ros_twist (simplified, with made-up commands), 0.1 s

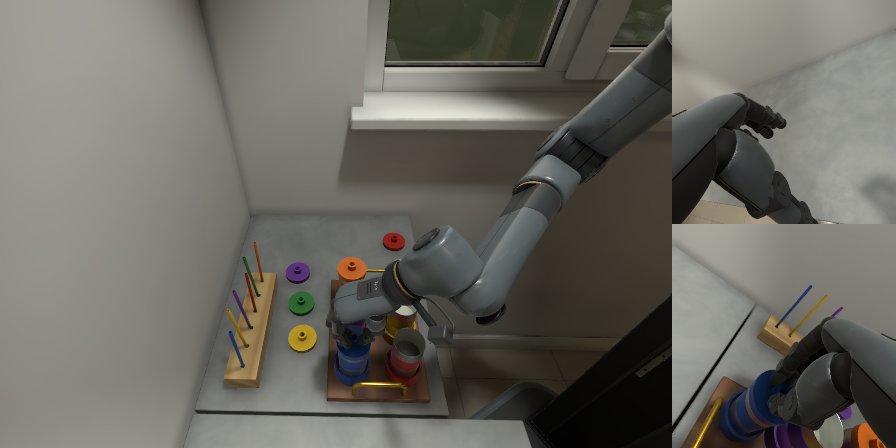R 495 -320 150, 3 -1 -100, 82 -58 3, 9, tips 16 33 123, 24 57 125, 6 59 125, -14 43 56. L 429 85 303, 0 0 -100, -100 0 0, 96, tips 17 13 122, 29 -106 123, 6 -107 125, -18 -107 121. Base. Camera 661 -81 686, -35 -64 -69, -87 49 -1

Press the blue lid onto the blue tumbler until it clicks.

right_twist: {linear: {x: 0.000, y: -0.003, z: -0.057}, angular: {x: 0.00, y: 0.00, z: 0.00}}
right_gripper: {position: 0.000}
right_thumb: {thumb_x: 0.000, thumb_y: 0.000, thumb_z: 0.000}
right_index: {index_x: 0.000, index_y: 0.000, index_z: 0.000}
right_middle: {middle_x: 0.000, middle_y: 0.000, middle_z: 0.000}
right_ring: {ring_x: 0.000, ring_y: 0.000, ring_z: 0.000}
left_twist: {linear: {x: 0.000, y: 0.000, z: 0.000}, angular: {x: 0.00, y: 0.00, z: 0.00}}
left_gripper: {position: 0.096}
left_thumb: {thumb_x: 0.000, thumb_y: 0.000, thumb_z: 0.000}
left_index: {index_x: 0.000, index_y: 0.000, index_z: 0.000}
left_middle: {middle_x: 0.000, middle_y: 0.000, middle_z: 0.000}
left_ring: {ring_x: 0.000, ring_y: 0.000, ring_z: 0.000}
cmd_vel: {linear: {x: -0.001, y: 0.000}, angular: {z: -0.01}}
